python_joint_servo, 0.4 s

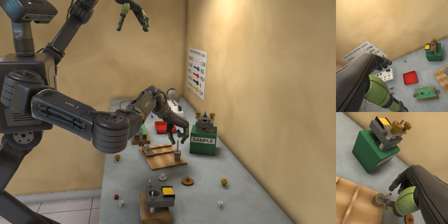R joints 72 42 -75 104 42 -79 67, 556 -172 94, 3 0 -100, 99 -10 3, 11, tips 15 29 124, 15 65 125, 6 44 74, -10 40 66, -22 39 60. L joints 143 19 -90 80 102 -103 68, 423 57 515, 0 0 -100, -99 -14 0, 96, tips 15 12 123, 21 -106 124, 4 -106 125, -13 -107 122, -28 -104 102. Torso joints 428. Base. Camera 234 -1060 530, 28 91 -32, 96 -29 2
right.servo_j([1.249, 0.735, -1.310, 1.819, 0.728, -1.382, 1.169])
right.gripper.move(0.011)
right.move_thumb(0.015, 0.029, 0.124)
right.move_index(0.015, 0.065, 0.125)
right.move_middle(0.006, 0.044, 0.074)
right.move_ring(-0.010, 0.040, 0.066)
right.move_little(-0.022, 0.039, 0.060)
left.servo_j([2.503, 0.333, -1.563, 1.401, 1.786, -1.797, 1.194])
left.gripper.move(0.096)
left.move_thumb(0.015, 0.012, 0.123)
left.move_index(0.021, -0.106, 0.124)
left.move_middle(0.004, -0.106, 0.125)
left.move_ring(-0.013, -0.107, 0.122)
left.move_little(-0.028, -0.104, 0.102)
torso.move(0.428)
base.move(0.000, 0.000, 0.000)

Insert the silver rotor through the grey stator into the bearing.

right.gripper.move(0.002)
right.move_thumb(0.015, 0.035, 0.124)
right.move_index(0.016, 0.057, 0.126)
right.move_little(-0.021, 0.039, 0.059)
